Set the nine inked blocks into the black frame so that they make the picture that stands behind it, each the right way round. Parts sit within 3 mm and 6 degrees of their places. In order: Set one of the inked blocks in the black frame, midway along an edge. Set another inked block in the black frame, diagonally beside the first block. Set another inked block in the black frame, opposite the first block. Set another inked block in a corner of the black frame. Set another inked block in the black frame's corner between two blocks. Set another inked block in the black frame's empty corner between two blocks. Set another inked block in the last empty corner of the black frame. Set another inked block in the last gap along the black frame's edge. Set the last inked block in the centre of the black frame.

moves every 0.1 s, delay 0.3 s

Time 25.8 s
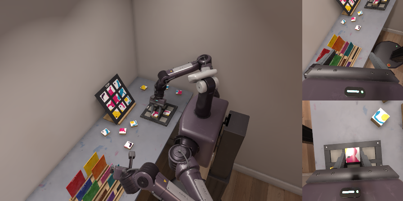C543 R496786517482591464411500545044e580701553 L460727375477573564595532498110e545703306

R501505499
R501504499
R501503500
hold
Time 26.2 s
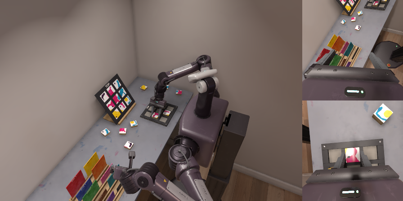C543 R496790517482591464411500545044e579702553 L460727375477573564595532498110e545703306

hold
hold
R501500500500500500510
R501500500500500500508
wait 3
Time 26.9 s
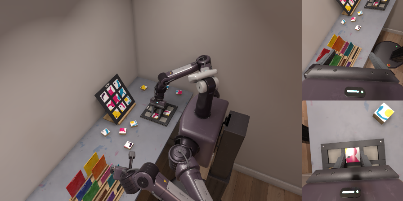C543 R496791517482591464411500545045e579702553 L460727375477573564595532498110e545703306

hold
R501497499
R501492499
R499486499
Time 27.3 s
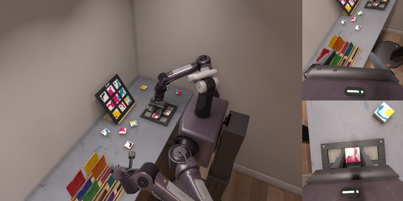C543 R497791517482591464411500545053e579702553 L460727375477573564595532498110e545703306

R496481497500499500500
R488480492500497500511
R476482485500495500500
R465487479499492500500
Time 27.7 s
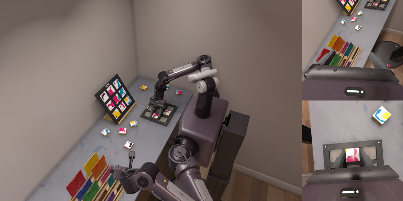C543 R496787517482591463411500545053e580702553 L460727375477573564595532498110e545703306

R456493474499490500500
R452498471499490500500
R452499470499490501500
R453499471499489501500
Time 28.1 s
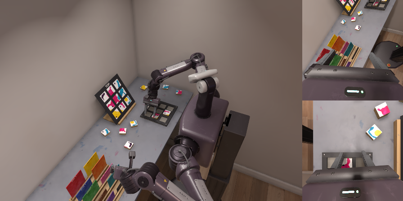C543 R486781511485591462407500538056e568697552 L460727375477573564595532498110e545703306

R453500472499489501500
R453502472500490501500
R454505473500490501500
R461508477499491501500
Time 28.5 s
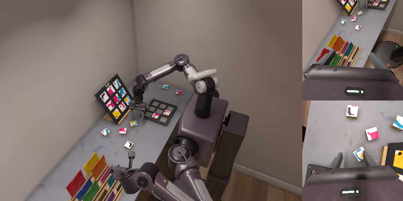C543 R464780498492591458402501522064e541695545 L460727375477573564595532498110e546703307

R472509483499494501500
R484508491500497501500
R495506497
R500503500
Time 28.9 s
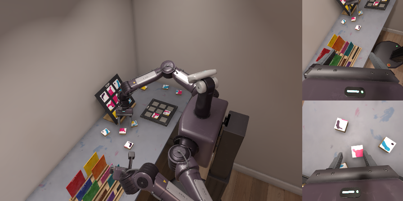C543 R442783485498590456400501506064e519696528 L460727375477573564595532498110e546703307

R501501501500500500500
hold
hold
hold
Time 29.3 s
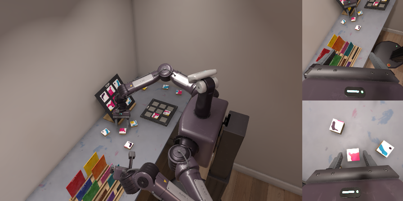C543 R439786484499590456400500504064e514698523 L460727375477573564595532498110e546704307

hold
hold
R503499502
hold
hold
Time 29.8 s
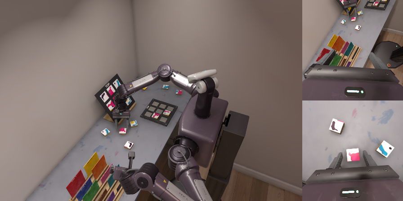C543 R439786484499590457400501504064e514698523 L460727375477573564595532498110e546704307

hold
R501507500
R501515500500499501500
R501517500
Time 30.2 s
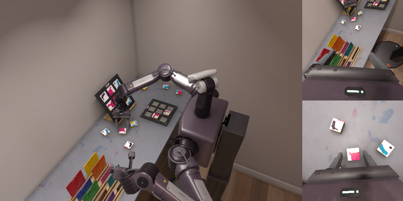C543 R440786484499590456400501504064e514698523 L460727375477573564595532498110e546704307

R501513501500500500460
R502507500500500500460
R502502500500500500460
hold
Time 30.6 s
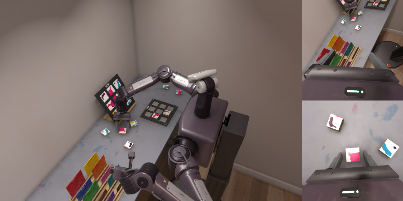C543 R439792484499590457400500503064e514701523 L460727375477573564595532498110e546704307

hold
hold
R501499500499500500460
R501499500499500500460
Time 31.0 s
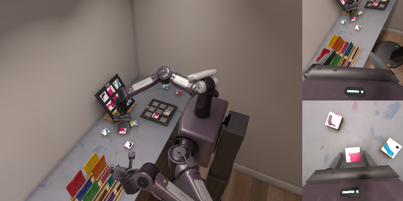C543 R440793484499590457400500503063e513702523 L460727375477573564595532498110e546704307

R501498500500500501490
R502493501500501501490
R503487502500503500490
R504480504500508500500
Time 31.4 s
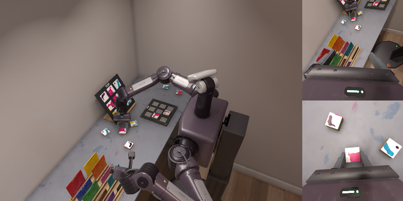C543 R439793484499590456400501503045e513702523 L460727375477573564595532498110e546704307

R506475507500514500500
R509474511500521500500
R512477514500526500500
R512485515500528500500
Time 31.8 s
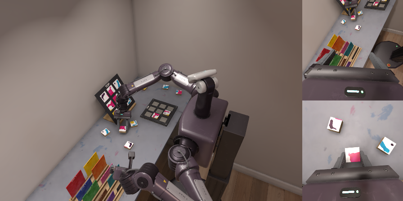C543 R440787485495590456401500512045e516700526 L460727375477573564595532498110e546704307

R512492516500528500500
R512497515499528500500
R512499516499529500500
R513500516500529500500e522502512
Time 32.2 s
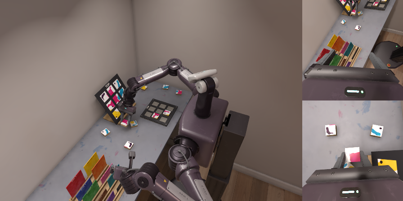C543 R444779491480590461411500545045e529698538 L460727375477573564595532498110e546704307

R513500516500528500500
R513499517500528500500
R513499517500529500500
R514500517500529500500
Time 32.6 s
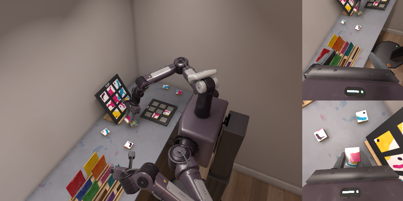C543 R450778498464590475443500582045e541701545 L460727375477573564595532498110e546704307

R515500517500529500500
R515500517500529499500
R515500517500529499500
R515499517500528500500e499495499
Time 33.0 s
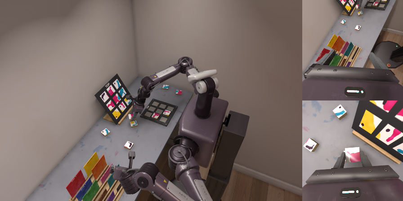C543 R455778506456590493483500599045e548702548 L460727375477573564595532498110e545704306

R515499517500528500500
R516500517500529500500
R516500516500529500500e490492495
R516499516500529500500e487480491
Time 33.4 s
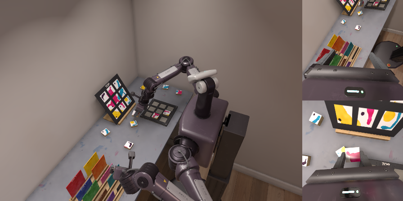C543 R462778513458590511527500596045e549701549 L460727375477573564595532498110e545704306

R517499516501529500500e485474488
R517499516500529500500e486471486
R517499516500529500500e486471484
R518499516500529499500e487477485
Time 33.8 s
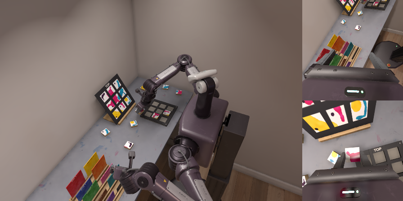C543 R468778521467590529566500575045e546697547 L460727375477573564595532498110e545704306

R518500515500529499500e488483487
R518500515500529500500e489483486
R518500515500529500500e491484487
R518499514500529500500e492486488
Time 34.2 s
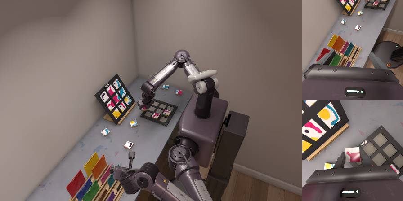C543 R476778528483590540592500540045e540685541 L460727375477573564595532498110e545704306

R518499514500529500500e492488488
R518501513500528500500e494492491
R517503512500527500500e495501497
R514506510500522500500e496507502
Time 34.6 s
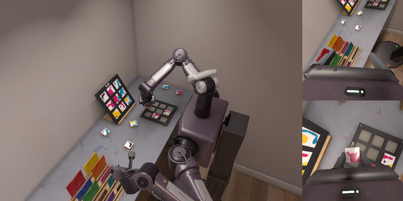C543 R483778534502590544600500496045e536678535 L460727375477573564595532498110e546704306

R511511508500516500500e496510503
R507513504500509500500e495510502
R504513501500504500500e495508501
R501510500
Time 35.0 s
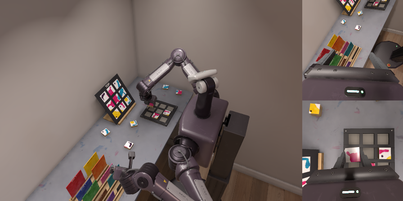C543 R490780539518590540592500460045e534677534 L460727375477573564595532498110e546704306

R501507500
hold
hold
hold
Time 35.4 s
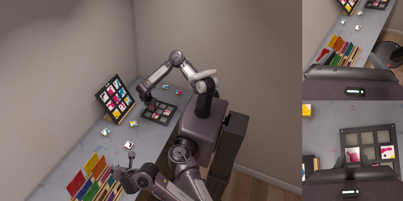C543 R490786540520590539589500455045e533681534 L460727375477573564595532498110e546704307

hold
hold
R500500500
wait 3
R501504499
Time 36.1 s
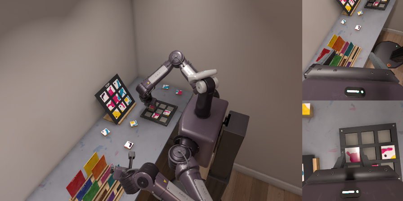C543 R490786540520590539589500455045e532681534 L460727375477573564595532498110e546704307

R501508498
R501508499
R501507500
R501506500
R501505500
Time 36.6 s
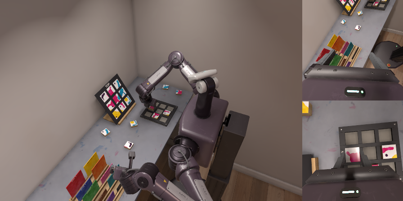C543 R490788539520590539589500455045e531683534 L460727375477573564595532498110e546704307

hold
hold
hold
R501500501500500500510
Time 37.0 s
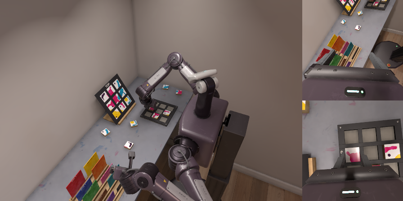C543 R490791539520590539589500455045e530684534 L460727375477573564595532498110e546704307

R501500501500500500508
R502500500
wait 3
R501497500
R501492500
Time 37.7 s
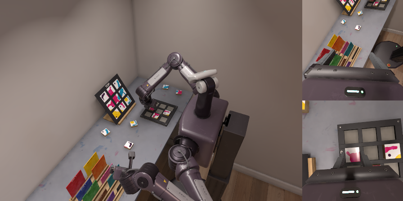C543 R490791539520590539589500455053e530684534 L460727375477573564595532498110e546704307

R499485499500499501500
R496479497500497501500
R487476491500493500511
R475478483500488500500e486482477
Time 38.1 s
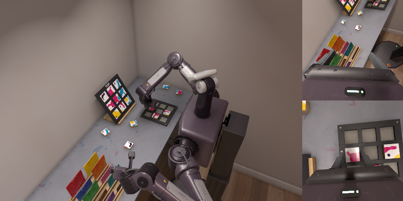C543 R490790539520590539589500455053e531684534 L460727375477573564595532498110e546704307

R463484476500483500500e478481467
R455491470501480500500e473491466
R451496467500478500500e472500468
R451499467500477500500e475505471
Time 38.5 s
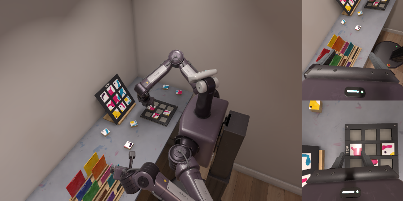C543 R484781535515590541594500465053e529677530 L460727376477573564595532498110e546704306

R452500468500477501500e477510474
R452500467500478501500
R451499467500478501500
R451499466500477501500
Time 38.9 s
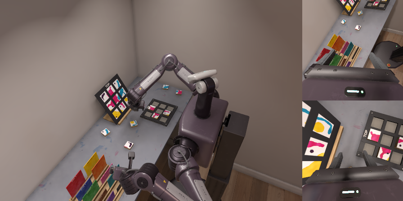C543 R465778523504590544600499493064e518676515 L460727375477573564595532498110e545704306

R451500466500477501500e482516472
R452501466500477501500e482523476
R453504467500478501500e482531478
R453507468500478501500e483536476
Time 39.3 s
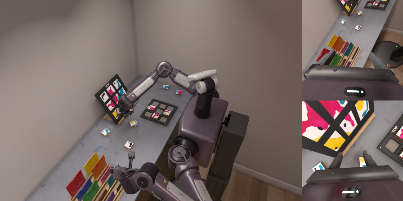C543 R443778508488590543596500527064e509680503 L460727375477573564595532498110e546704307

R460511472500481501500e487537477
R470512479500486501500e491534479
R483511488500491501500e494524484
R494508496500496501500e497515492
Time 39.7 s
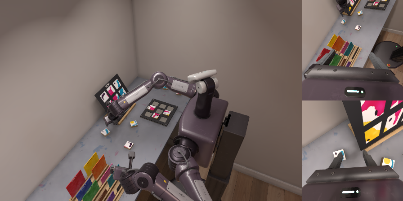C543 R418780491473590535579500562064e502692492 L460727375477573564595532498110e546704306

R500504500e499507497
R502501501
hold
hold
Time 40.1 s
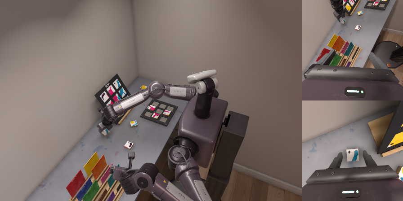C543 R409785484467589531569500573064e499703486 L460727375477573564595532498110e546704307

hold
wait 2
R503499501
hold
R502499501
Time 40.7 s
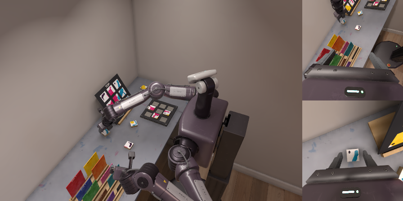C543 R409786484467589531569500573064e499703486 L460727375477573564595532498110e546704307

hold
hold
R502508500
R501516499
R501517499
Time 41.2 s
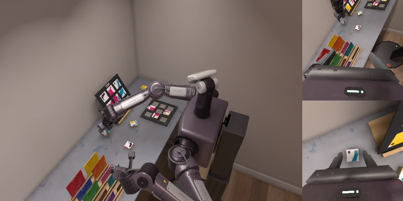C543 R409786484467589531569500573064e499703486 L460727375477573564595532498110e546704307

R501513500500499500460e499515497
R502507501500499500460
R503501501500500500460
hold
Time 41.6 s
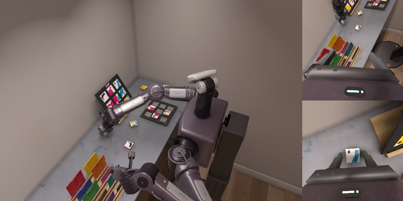C543 R408791484467589531569500573064e499707485 L460727375477573564595532498110e546704307

hold
R501499500500500501460
R501499500500500501490
R502499501500500500490
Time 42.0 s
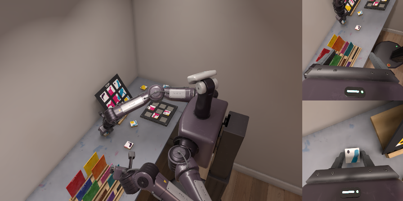C543 R409793484467589531568500573047e499709485 L460727375477573564595532498110e545704306

R502498501500500500490
R504493501
R508487502
R520479506500499500500e505483529
R533473510500498500500e512474545
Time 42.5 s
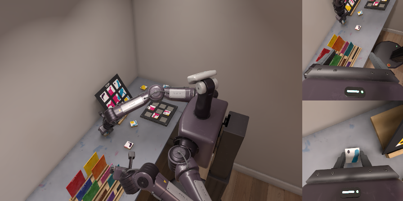C543 R409793484467589531568500573044e499709486 L460727375477573564595532498110e545704306

R543471516499497500500
R550475520500497499500
R551480524500497499500
R551486527500496499500
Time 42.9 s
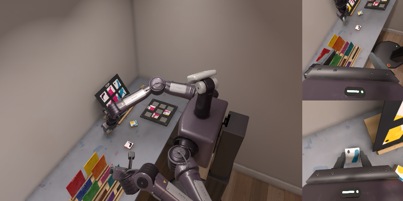C543 R414786485466589531568500574044e502700499 L460727375477573564595532498110e546704306

R550493531500496499500
R548498535500496500500e540493542
R545500538500496500500e544496539
R543500539500496499500e547500536
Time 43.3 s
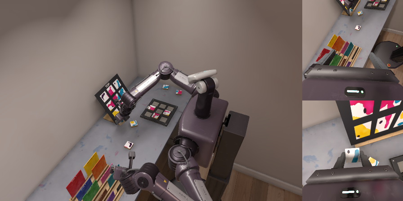C543 R438776496464589529563500578044e515690521 L460727375477573564595532498110e546704307

R540500540500496499500e551503533
R538500540500496500500
R537500541500496500500
R536499542500496500500
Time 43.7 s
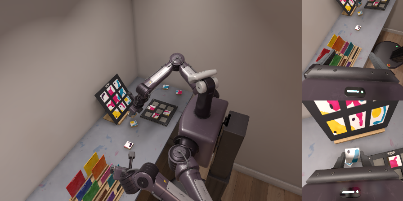C543 R457775512463589526558500582044e535689539 L460727375477573564595532498110e546704306

R537500542500496500500
R537500542500496500500
R538502540500496499500
R537506536500496499500
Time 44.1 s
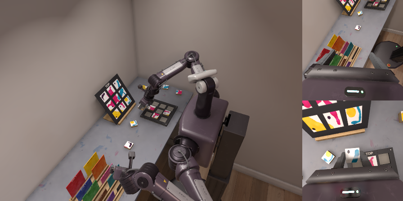C543 R473775530461589524552500585044e561693550 L460727375477573564595532498110e545704306

R531511529500497500500
R524515521500498500500
R514517511501499500500
R505516503
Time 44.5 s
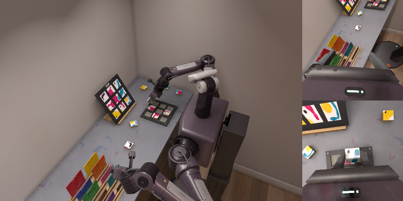C543 R488776545460589521547500588044e587703552 L460727375477573564595532498110e545704306

R501512500
R500508499
R501504499
hold
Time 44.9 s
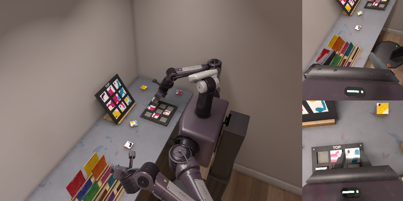C543 R496783553460589520545500589044e596708550 L460727376477573564595532498110e545704306

hold
hold
hold
hold
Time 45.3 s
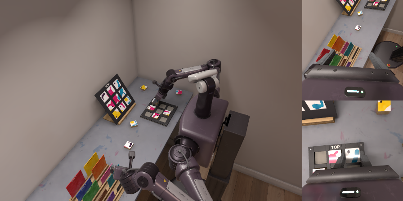C543 R496786553460589521545500589044e596708550 L460727375477573564595532498110e545704306

R499499499
hold
R500499499
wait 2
R501504499500499500500
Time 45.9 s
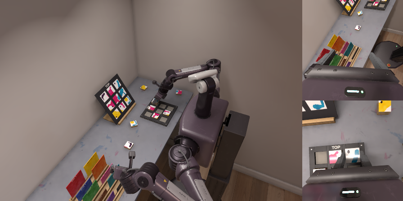C543 R496786553460589521545500589044e596708550 L460727375477573564595532498110e545704306

R501508499
R501508500
R502507500
R501506499
R501505499
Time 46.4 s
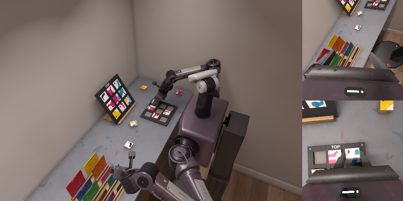C543 R496789553460589520544500590044e595708550 L460727375477573564595532498110e545704306

hold
hold
R501500500500500500510
R501500500500500500508
